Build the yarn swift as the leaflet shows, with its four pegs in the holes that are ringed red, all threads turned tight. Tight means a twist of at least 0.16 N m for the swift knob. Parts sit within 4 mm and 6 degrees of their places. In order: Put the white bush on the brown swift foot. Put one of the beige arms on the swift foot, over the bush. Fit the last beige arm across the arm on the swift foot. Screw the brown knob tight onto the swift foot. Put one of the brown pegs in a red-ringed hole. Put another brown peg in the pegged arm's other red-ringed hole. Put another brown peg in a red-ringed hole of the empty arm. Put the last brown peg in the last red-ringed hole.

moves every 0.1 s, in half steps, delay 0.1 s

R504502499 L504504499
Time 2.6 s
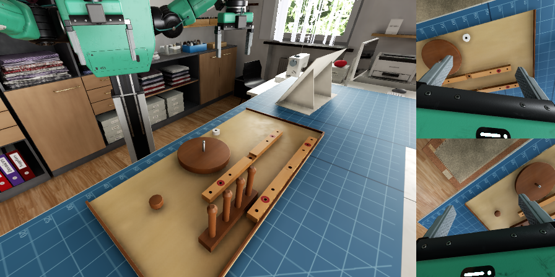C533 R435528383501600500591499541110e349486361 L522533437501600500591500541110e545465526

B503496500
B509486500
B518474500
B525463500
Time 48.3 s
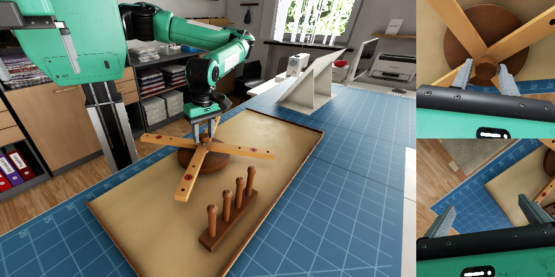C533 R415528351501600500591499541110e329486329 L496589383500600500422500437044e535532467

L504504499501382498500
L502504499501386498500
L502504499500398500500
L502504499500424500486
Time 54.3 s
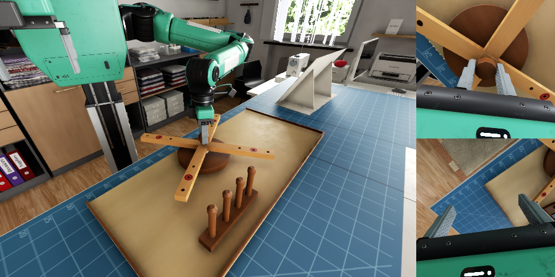C533 R415528351501600500591499541110e329486329 L496589383500600500511500401034e535535468

L502504499502610501500
L502504499499616502500e502484492
L502504499499618502500
L502504499499618502500
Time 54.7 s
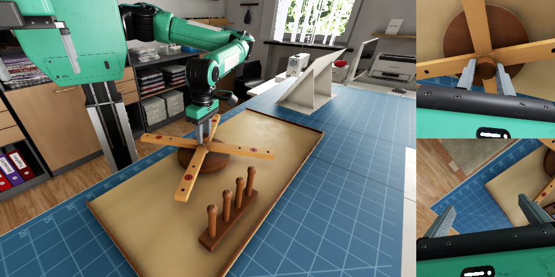C533 R415528351501600500591499541110e329486329 L496589383500600500435500424034e535533467

L502504499501618502500
L502504499501618502500
L504504499499618502500
L502504499499616502500e502484492
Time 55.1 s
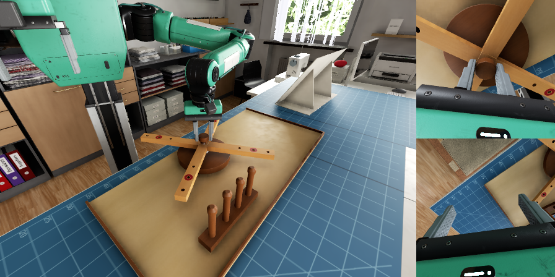C533 R415528350501600500591499541110e329486329 L496589383500600501400500504034e535531467

L502504499499618502500
L502504499499618502500
L502504499501618502500
L502504499501618502500
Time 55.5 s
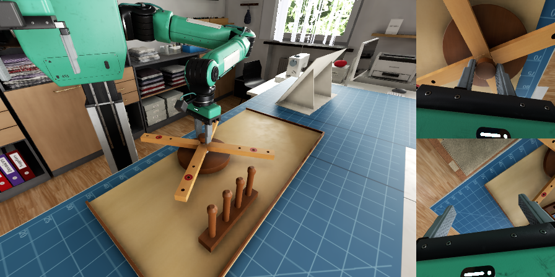C533 R415528351501600500591499541110e329486329 L496589383501600500440501580034e536529467

L502504499501616502500
L504504499501618502500e502484492
L504504499501618502500
L504504499502616501500
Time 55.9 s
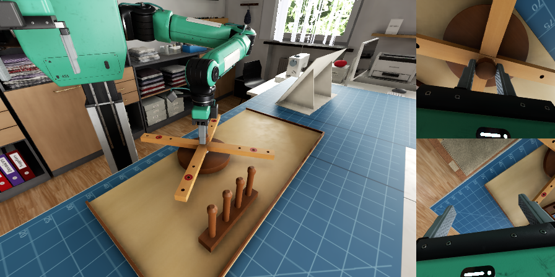C533 R415528350501600500591499541110e329486329 L495589383500600499525500597034e536528467

L504504499502616501500
L504504499502618501500
L502504499502616501500
L502504499502602501500e501484488
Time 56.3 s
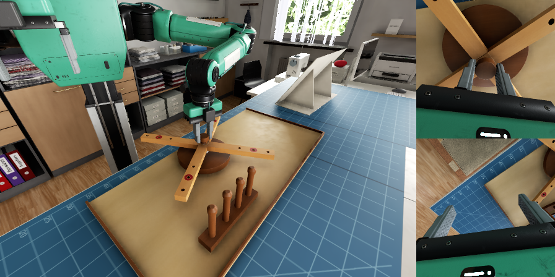C533 R415528350501600500591499541110e329486329 L495589383500600500591500542034e536527467

L502504499500582500500
L502504499500548500500
hold
hold
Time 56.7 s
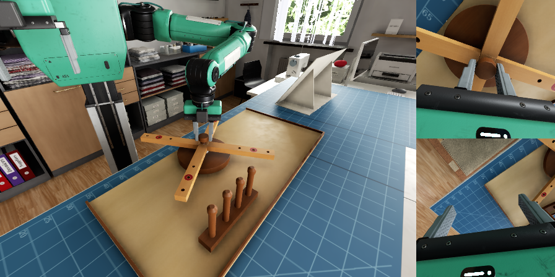C533 R415528350501600500591499541110e329486329 L495589383500600500600500494034e536525466

hold
L504504499500466500510
L504504499500430500500
L502504499500406500500
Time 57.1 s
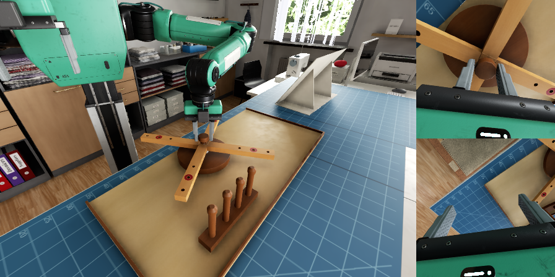C533 R415528350501600500591499541110e329486329 L496589383500600500599500512044e536525466

L503504497500392500500
L503504497500386500500
L502504499500384500500
L502504499500382500500e499502496
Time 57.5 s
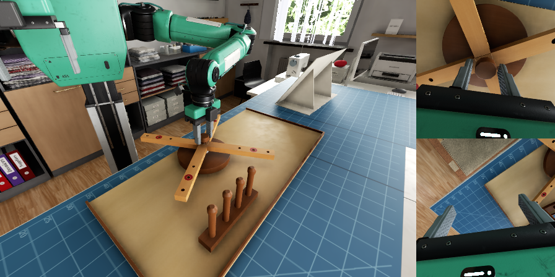C533 R415528350501600500591499541110e329486329 L496589383500600500559500580044e536527467

L502504499500382500500
L502504499501382498500
L502504499500382500500
L504504499500384500500e499502496
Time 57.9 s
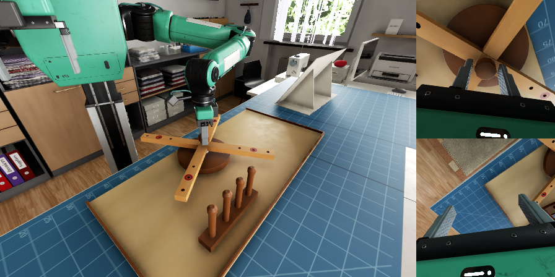C533 R415528351501600500591499541110e329486329 L495589383501600500475500597044e536529467

L504504499500382500500
L502504499500382500500
L502504499500384500500e499502496
L502504499500384500500
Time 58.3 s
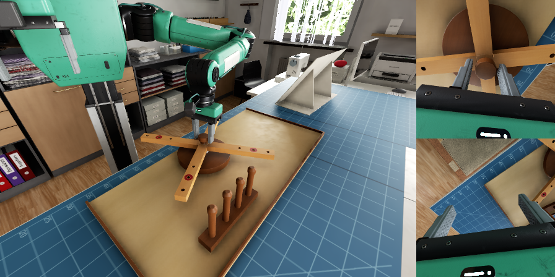C533 R415528351501600500591499541110e329486329 L496589383500600500409500541044e536530467

L502504499501382498500
L502504499501382498500
L503504497500384500500e499504496
L504504499500384500500
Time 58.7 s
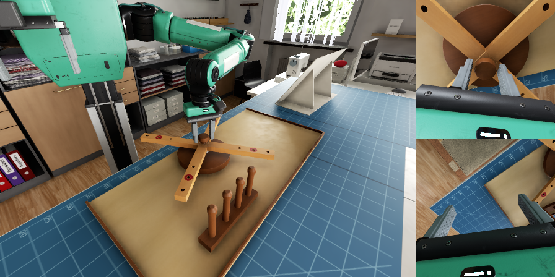C533 R415528350501600500591499541110e329486329 L495589383501600500411501455044e535532467

L504504499500384500500
L502504499500384500500
L502504499500384500500e498500491
L502504499501396498500
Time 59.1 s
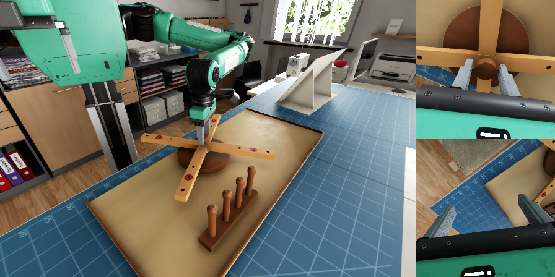C533 R415528351501600500591499541110e329486329 L496589383500600500479500402044e535534468

L502504499500424500486
L502504499500486500500
L502504499502550501500
L502504499501592502500
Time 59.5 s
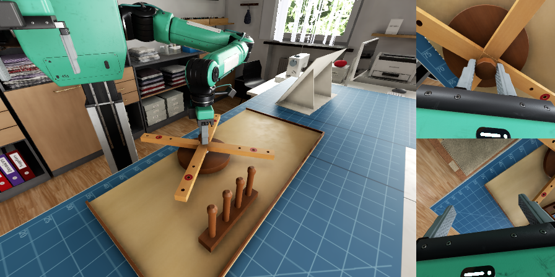C533 R415528351501600500591499541110e329486329 L496589383501600500511500401035e535534468

L502504499501610502500
L502504499502616501500
L502504499500618500500
L502504499499618502500e502484492
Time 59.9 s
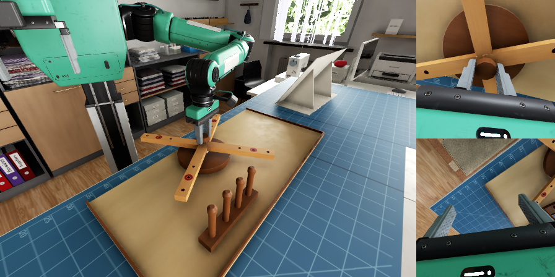C533 R415528351501600500591499541110e329486329 L496589383500600500434500425035e535533467

L502504499501618502500
L502504499502618501500
L502504499499618502500
L504504499499618502500
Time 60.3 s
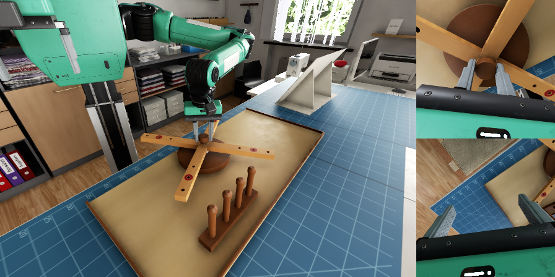C533 R415528350501600500591499541110e329486329 L496589383501600500400501504035e535531467

L504504499501616502500
L504504499501618502500e503482490
L502504499501618502500
L502504499501618502500
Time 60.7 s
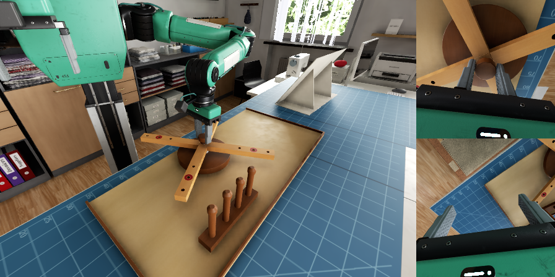C533 R415528351501600500591499541110e329486329 L495589383501600500449501586035e536529467

L504504499501618502500
L504504499501616502500
L504504499502616501500
L504504499502618501500
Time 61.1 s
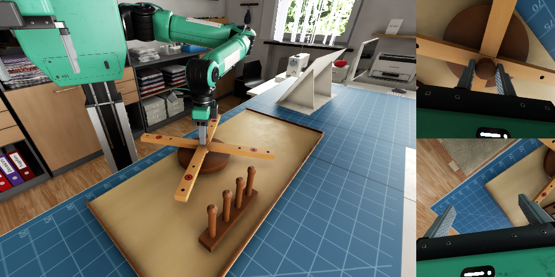C533 R415528350501600500591499541110e329486329 L495589383500600499524500597035e536528467

L504504499502620501500e501486490
L504504499502618501500
L504504499502614501500
L502504499502600501500
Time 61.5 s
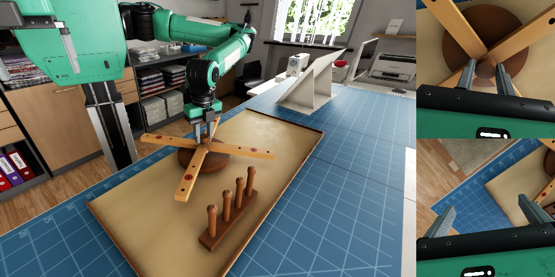C533 R415528350501600500591499541110e329486329 L495589383500600500591500542035e536526467

L502504499502582501500
L502504499502548501500
hold
hold
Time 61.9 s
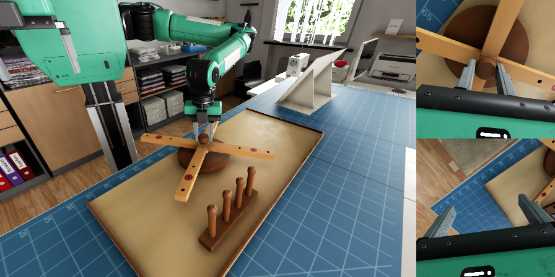C533 R415528351501600500591499541110e329486329 L496589383500600500600500494035e536526466

hold
L504504499500468500510
L504504499500432500509e500496494
L504504499500406500500
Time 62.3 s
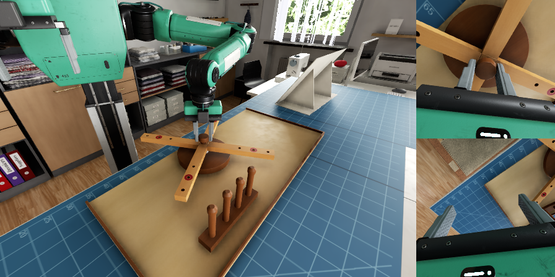C533 R415528350501600500591499541110e329486329 L496589383500600500599500511044e536526466

L503504497500392500500
L502504499502386501500
L502504499500384500500
L502504499501384498500e500498494
